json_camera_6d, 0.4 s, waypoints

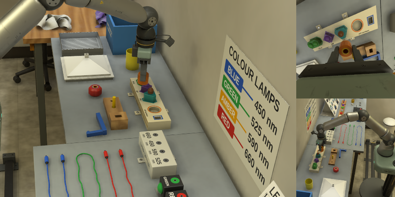R -17 -86 1800, -6 85 52, -5 51 -86, 38. Base. Camera 1002, 6 -85 -52
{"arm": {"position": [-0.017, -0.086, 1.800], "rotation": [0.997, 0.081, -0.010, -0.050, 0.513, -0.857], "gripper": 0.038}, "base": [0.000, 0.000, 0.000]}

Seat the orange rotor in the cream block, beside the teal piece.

{"arm": {"position": [0.024, -0.020, 1.780], "rotation": [0.997, 0.079, -0.011, -0.050, 0.512, -0.857], "gripper": 0.028}, "base": [0.000, 0.000, 0.000]}
